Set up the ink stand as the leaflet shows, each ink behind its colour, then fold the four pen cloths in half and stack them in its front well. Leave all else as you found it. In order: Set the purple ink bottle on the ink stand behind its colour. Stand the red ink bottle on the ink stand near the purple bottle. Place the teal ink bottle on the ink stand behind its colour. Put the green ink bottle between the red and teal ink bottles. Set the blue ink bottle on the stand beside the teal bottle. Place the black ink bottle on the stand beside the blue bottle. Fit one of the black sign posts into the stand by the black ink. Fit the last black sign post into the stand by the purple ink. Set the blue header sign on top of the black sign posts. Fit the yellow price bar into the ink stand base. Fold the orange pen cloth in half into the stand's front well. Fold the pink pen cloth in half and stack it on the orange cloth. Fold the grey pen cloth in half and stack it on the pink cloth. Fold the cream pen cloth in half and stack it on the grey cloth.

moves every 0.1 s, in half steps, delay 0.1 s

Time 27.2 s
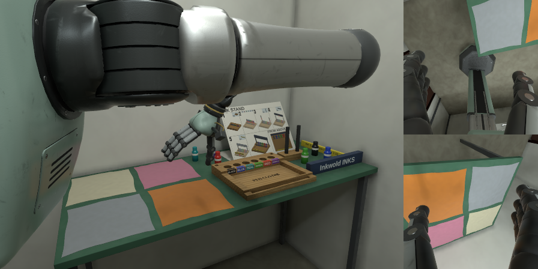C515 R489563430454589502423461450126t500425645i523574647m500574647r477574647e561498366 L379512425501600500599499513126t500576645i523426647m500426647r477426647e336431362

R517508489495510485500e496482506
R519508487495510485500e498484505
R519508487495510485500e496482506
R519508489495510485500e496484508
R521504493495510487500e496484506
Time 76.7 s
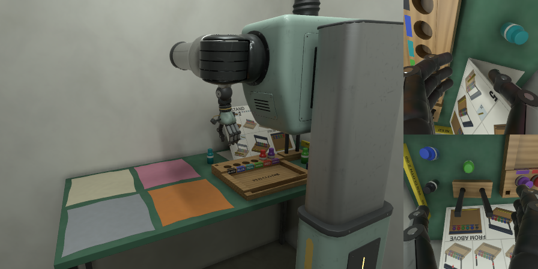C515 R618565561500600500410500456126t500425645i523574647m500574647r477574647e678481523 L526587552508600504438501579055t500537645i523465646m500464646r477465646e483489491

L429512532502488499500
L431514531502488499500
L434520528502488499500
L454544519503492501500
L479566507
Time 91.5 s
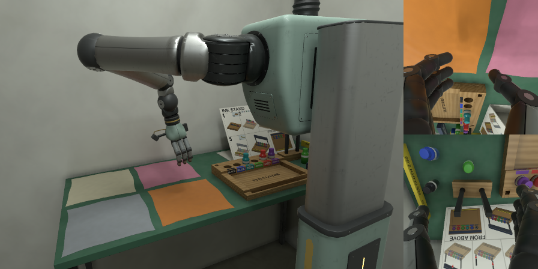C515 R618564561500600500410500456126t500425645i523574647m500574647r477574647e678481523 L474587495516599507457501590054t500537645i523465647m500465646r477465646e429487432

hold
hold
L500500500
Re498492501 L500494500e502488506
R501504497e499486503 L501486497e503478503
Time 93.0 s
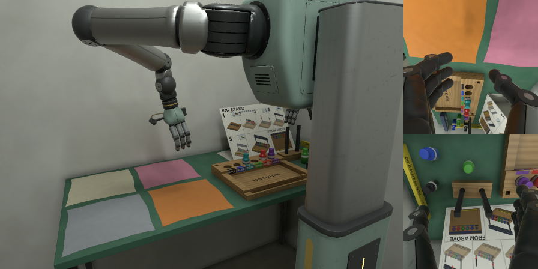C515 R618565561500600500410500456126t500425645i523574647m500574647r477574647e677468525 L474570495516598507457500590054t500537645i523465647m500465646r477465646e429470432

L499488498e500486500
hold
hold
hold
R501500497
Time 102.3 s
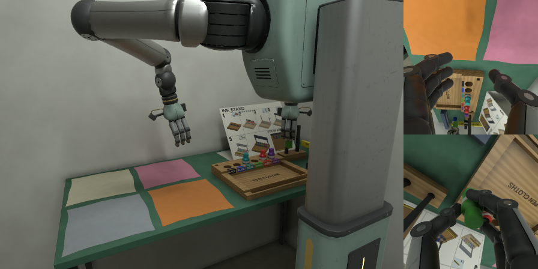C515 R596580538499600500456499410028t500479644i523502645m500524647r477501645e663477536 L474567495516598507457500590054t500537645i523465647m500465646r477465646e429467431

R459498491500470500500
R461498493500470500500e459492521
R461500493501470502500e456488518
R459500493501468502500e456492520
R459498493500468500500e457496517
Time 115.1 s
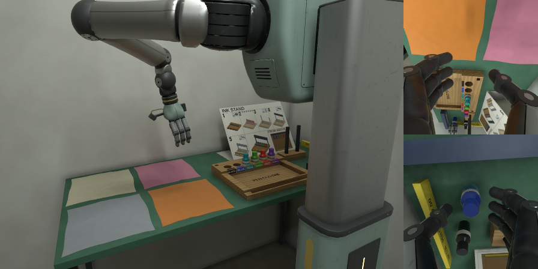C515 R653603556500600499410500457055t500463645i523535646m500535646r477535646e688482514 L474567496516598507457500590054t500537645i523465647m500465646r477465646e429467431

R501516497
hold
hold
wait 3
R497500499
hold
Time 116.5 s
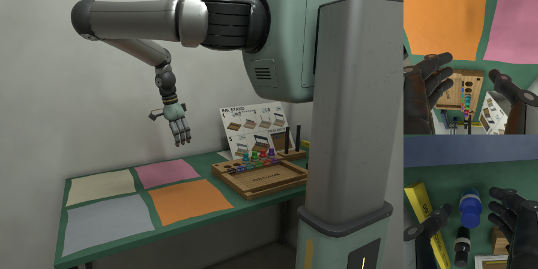C515 R653607556500600500410500457053t500464645i523534646m500534646r477534646e687484515 L474567495516598507457500590054t500537645i523465647m500465646r477465646e429467431

Rt500505500i500495500m500495500r500495500
Rt500505500i500495500m500495500r500495500
Rt500505500i500495500m500495500
Rt500505500i500495500m500495500r500496500
Rt500505500i500495500m500495500r500496500
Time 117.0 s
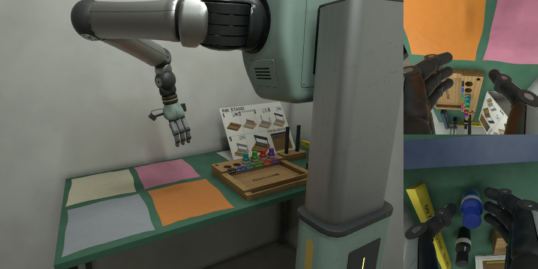C515 R653607556500600500410500457039t500470645i523527646m500527646r477527646e687483514 L474567495516598507457500590054t500537645i523465647m500465646r477465646e429467431

Rt500505500i500495500m500495500r500496500
Rt500505500i500495500m500495500r500496500
Rt500505500i500495500m500495500r500496500
Rt500500499i500495500m500501500r500496500
Ri500495500r500496500
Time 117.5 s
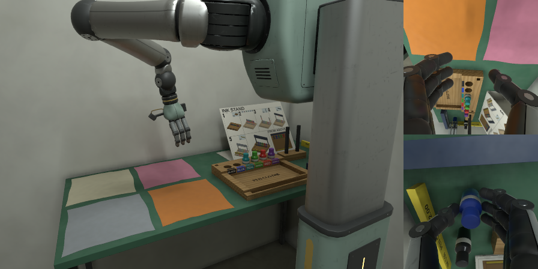C515 R653607556500600500410500457031t500475645i523520646m500523647r477522646e687483514 L474567495516598507457500590054t500537645i523465647m500465646r477465646e429467431

Rt500499499i500495500m500500499r500496500
Ri500495500r500496500
Ri500495500r500496500
Ri500495500r500496500
Ri500495500r500496500
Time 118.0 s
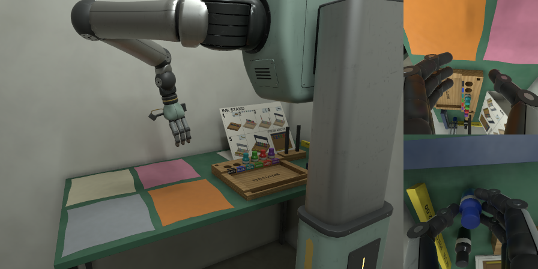C515 R653607556500600500410500457033t500474645i523513646m500524646r477516646e687483514 L474567495516598507457500590054t500537645i523465647m500465646r477465646e429467431

Ri500495500r500496500
Ri500495500r500496500
Ri500495500r500496500
Ri500495500r500496500
Rr500496500
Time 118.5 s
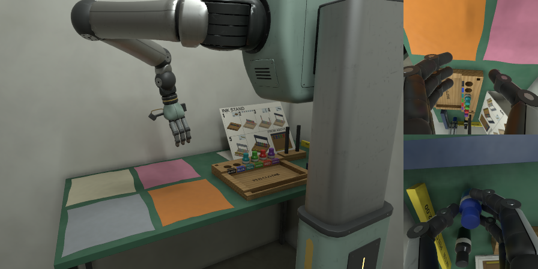C515 R653607556500600500410500457033t500474645i523507647m500524646r477511646e687483514 L474567495516598507457500590054t500537645i523465647m500465646r477465646e429467431

Rr500496500
Rt500499500r500496500
Rr500501500
Rt500506499i500497499m500497500r500498499
Rt500512497i500494498m500494499r500496498
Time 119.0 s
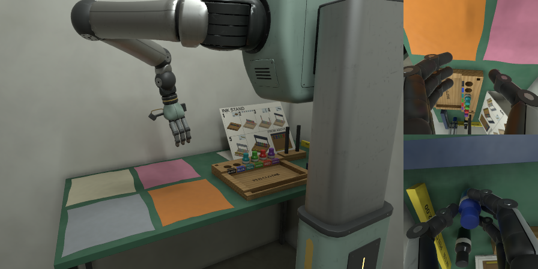C515 R653607556500600500410500457033t500473645i523504647m500524646r477508647e687483514 L474567495516598507457500590054t500537645i523465647m500465646r477465646e429467431

Ri500494497m500495499r500495498
Rt500511497i500495498m500494499r500494498
Rt500510497m500492498r500494498
Rt500510497m500490497
R499500498t500510497m500489497r500495498
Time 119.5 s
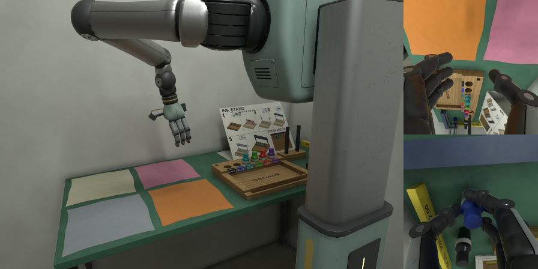C515 R653607556500600500410500457029t500477644i523499645m500524647r477505646e687483514 L474567495516598507457500590054t500537645i523465647m500465646r477465646e429467431

R499490498t500511497
R501478497m500488497
R501462497
R497446499t500512496i500498500m500487496
R492436496500498500500t500513495m500486496r500495498
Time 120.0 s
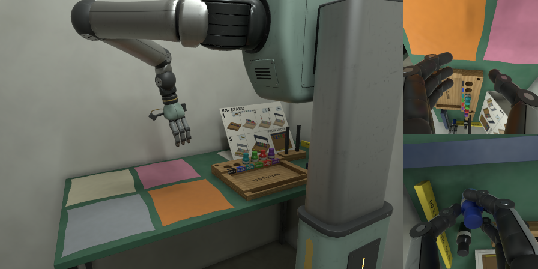C515 R653601556500600500410500457028t500478644i523499645m500524647r477504645e689482512 L474567495516598507457500590054t500537645i523465647m500465646r477465646e429467431

R482436492500496500500t500514495
R462450482500490500500i500497499m500485496
R444468475500484500500i500498499
R433478473500480500500
R430482472500480500500
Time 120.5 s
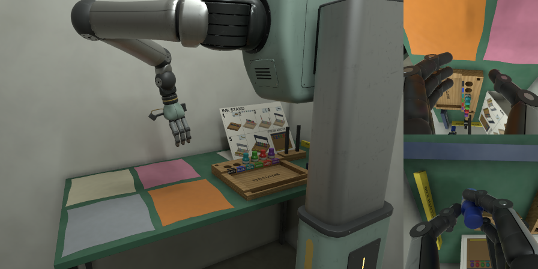C515 R643587551500600500414500449028t500479644i523497645m500524647r477503645e692479508 L474567495516598507457500590054t500537645i523465647m500465646r477465646e429467431

R432484471500480500500e482494532
R433484469498480501500
R432484471500480500500
R432486469500480500500i500500501m500484495r500496499
R430488472498478501500
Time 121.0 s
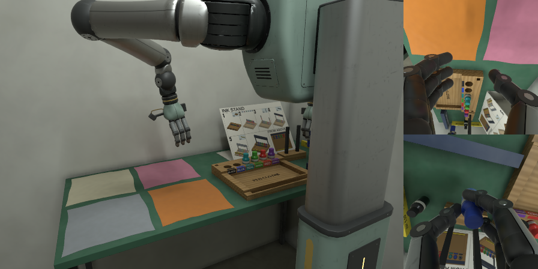C515 R624582544500600500426500433028t500479644i523497645m500524647r477503645e685479517 L474567495516598507457500590054t500537645i523465647m500465646r477465646e429467431

R434492475498476501500
R433496479501474502500
R431498480501470502500e447496547
R431498480500470500500
R431498480500470500500
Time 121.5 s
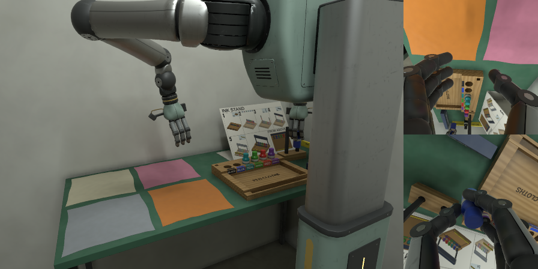C515 R605580538500600500445500417028t500479644i523498646m500524647r477503646e673479529 L474567495516598507457500590054t500537645i523465647m500465646r477465646e429467431

R431500480500470500500
R431500480501470502500
R433500479501470502500
R434500481500470500500e425496533
R432498482500472500500
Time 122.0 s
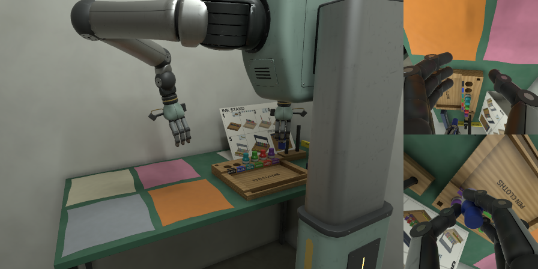C515 R586580533500600500471500404028t500479644i523497646m500524647r477503646e655480540 L474567495516598507457500590054t500537645i523465647m500465646r477465646e429467431

R434498481500472500500
R433500479500470500500
R434500481500470500500m500483494r500497498
R432500482501470502500
R432500482501470502500
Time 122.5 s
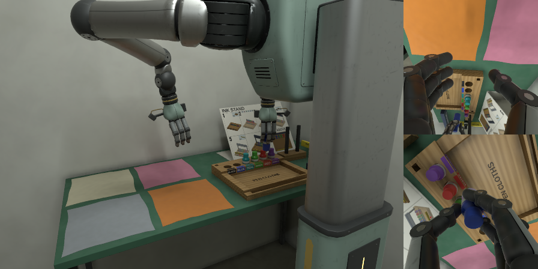C515 R567580528500600500499500400028t500479644i523497646m500524647r477503645e633480547 L474567495516598507457500590054t500537645i523465647m500465646r477465646e429467431

R433502484500470500500e424494506
R432506488498472501500
R428512496498472501500
R429520502497472499500
R434526505496472499500r500498499
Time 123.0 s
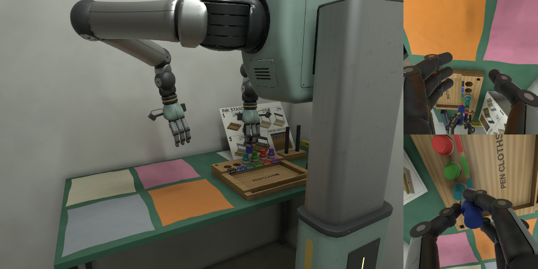C515 R547581526500600499527499404028t500479644i523497646m500524647r477503645e612481548 L474567495516598507457500590054t500537645i523465647m500465646r477465646e429467431

R438530505496474499500
R457536505498482501500
R477538502500492500500
R492534501
R499526498501500502500
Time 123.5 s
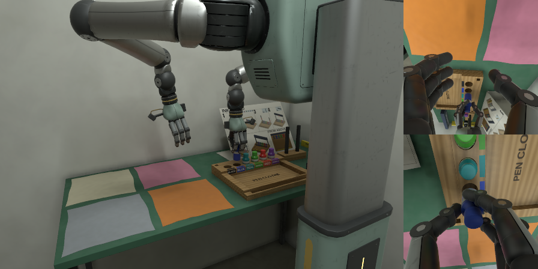C515 R535590527502600496542496409028t500479644i523497646m500524647r477503645e597486545 L474567495516598507457500590054t500537645i523465647m500465646r477465646e429467431

R501514497
hold
hold
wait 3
R504500501i500501500m500482493r500499500
hold
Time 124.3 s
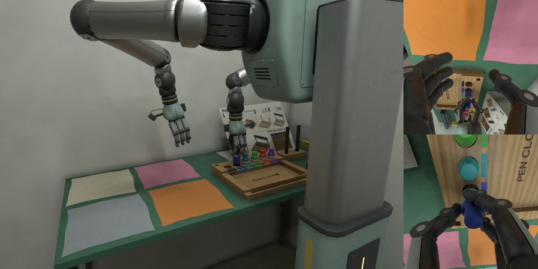C515 R534593527501600496542496409028t500479644i523497646m500524647r477503645e597488544 L474567495516598507457500590054t500537645i523465647m500465646r477465646e429467431

hold
hold
R502504499
R504508499499500498500
R504512499
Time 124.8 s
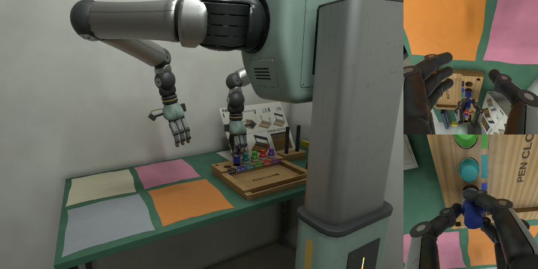C515 R535593527501600496542496409028t500479644i523498645m500524646r477503645e597488545 L474567495516598507457500590054t500537645i523465647m500465646r477465646e429467431

R504512499
R502512499
R502512499
R501512497
R502512499
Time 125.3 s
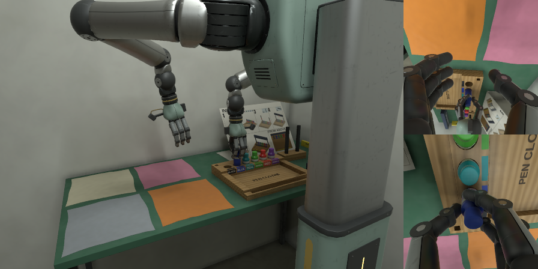C515 R535596527502600496542495409028t500479644i523498645m500524646r477503645e596490544 L474567495516598507457500590054t500537645i523465647m500465646r477465646e429467431

R502510499
R502512499
R501512497
R501512497
R502512499
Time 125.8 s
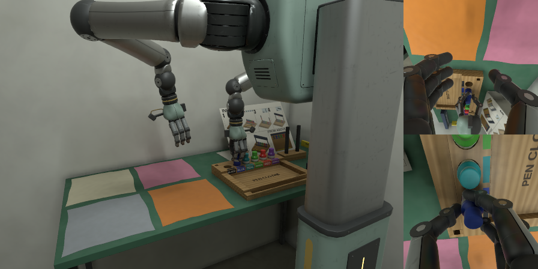C515 R535599527502600496542495409028t500479644i523498645m500524646r477503645e596492544 L474567495516598507457500590054t500537645i523465647m500465646r477465646e429467431

R502512499i500502501
R502510499
R502510499e493498498
R501512497
R501508497
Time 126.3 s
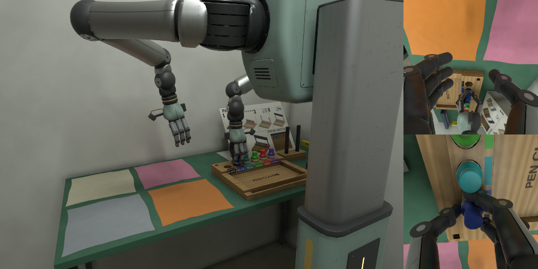C515 R535602527502600496542495409028t500479644i523498646m500524646r477503645e595493543 L474567495516598507457500590054t500537645i523465647m500465646r477465646e429467431

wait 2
R502502499t500509497m500488496r500499500
Rt500502499i500501500m500497499r500499500
Rt500499500m500501500r500501500
hold
Rt500499500i500502500r500502500
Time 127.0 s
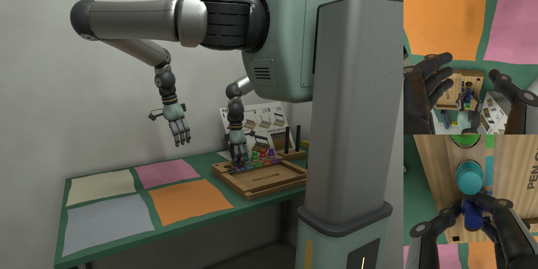C515 R535603527502600496542495409031t500477644i523498645m500526647r477504646e595494543 L474567495516598507457500590054t500537645i523465647m500465646r477465646e429467431

Rt500499500m500501500
Rt500496500i500505500m500503500r500505500
Rt500492500i500514501m500507500r500513500
Rt500488501i500523501m500511500r500518500
Rt500487501i500532500m500512500r500527500
Rt500486501i500537499m500511500r500532499
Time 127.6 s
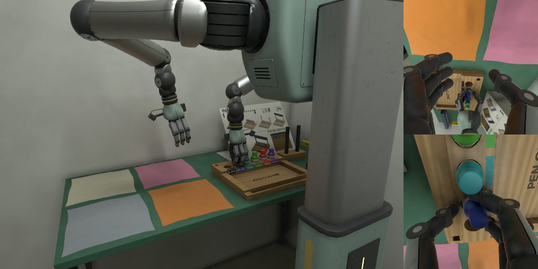C515 R535603527502600496542495409043t500471644i523507645m500532647r477513645e595494543 L474567495516598507457500590054t500537645i523465647m500465646r477465646e429467431

Rt500491500i500522500m500506500r500519500
Rt500495500i500508501m500502500r500506501
Rt500499500m500499500
Rt500501500i500497501m500498500r500496501
Rt500502500m500497500
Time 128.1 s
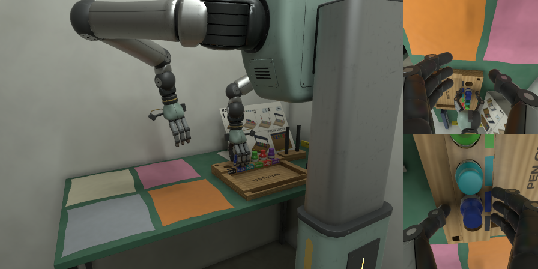C515 R535603527502600496542495409065t500459645i523537646m500542647r477537646e595494543 L474567495516598507457500590054t500537645i523465647m500465646r477465646e429467431

Rt500503500m500497500
Rt500503500i500499500m500497500
Rt500503500m500497500
Rm500497500
Rm500497500
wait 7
R502498499
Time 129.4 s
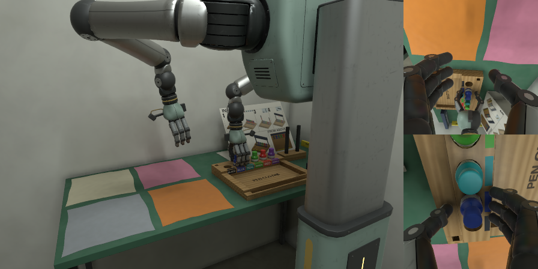C515 R535603527502600496542495409055t500463645i523535646m500535647r477535647e595494543 L474567495516598507457500590054t500537645i523465647m500465646r477465646e429467431

R502494499
R502486499
R502476499
R502470499
R504464499
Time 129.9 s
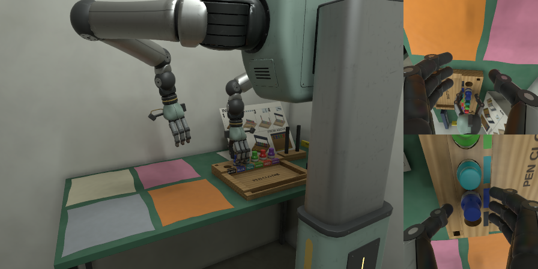C515 R535599527502600496542495409055t500463645i523535646m500535647r477535647e595492543 L474567495516598507457500590054t500537645i523465647m500465646r477465646e429467431

R504460499
R507458495
R509462490
R511470490
R510478492
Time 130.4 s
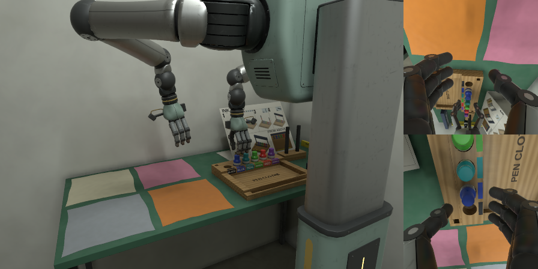C515 R536588526502600496542496409055t500463645i523535646m500535647r477535647e598485545 L474567495516598507457500590054t500537645i523465647m500465646r477465646e429467431

R509482495
R505488496
hold
hold
hold
hold
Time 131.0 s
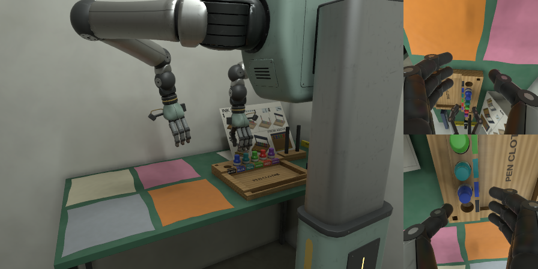C515 R537585525502600496542495409055t500463645i523535646m500535647r477535647e600483546 L474567495516598507457500590054t500537645i523465647m500465646r477465646e429467431

R513500500500504500500
R524500502500508500500
R537500504500514500500
R549500506502520499500
R560500508502526499500
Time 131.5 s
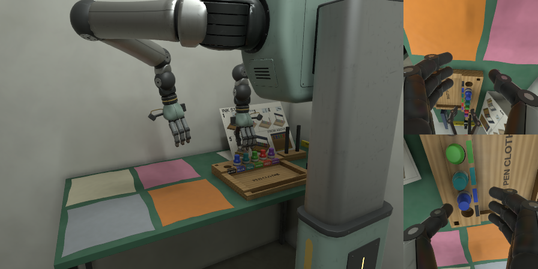C515 R543584526502600496535495406055t500463645i523535646m500535647r477535647e604483547 L474567495516598507457500590054t500537645i523465647m500465646r477465646e429467431

R567500510503528501500e566492506
R569500509503530501500
R567500510500530500500
R567500510500530500500
R567500508502528499500
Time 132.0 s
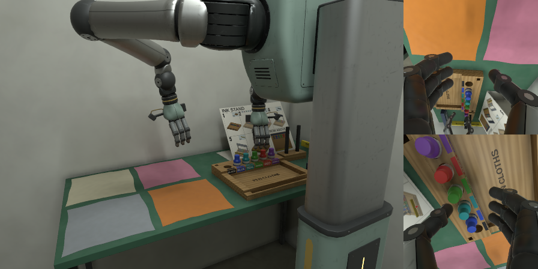C515 R561584529501600497507497400055t500463645i523535646m500535647r477535647e623482548 L474567495516598507457500590054t500537645i523465647m500465646r477465646e429467431

R567500508502528499500
R567500508502528499500
R567500510502528499500
R569500509502530499500
R567500510502530499500
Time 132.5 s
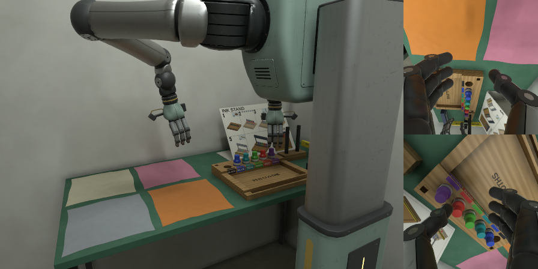C515 R580584532500600499480499402055t500463645i523535646m500535647r477535647e643482545 L474567495516598507457500590054t500537645i523465647m500465646r477465646e429467431

R567500510502530499500e567490474
R568500512500528500500e569490469
R568500518500528500500e568492465
R569502526502530499500e565496462
R570504530502530499500e564492460
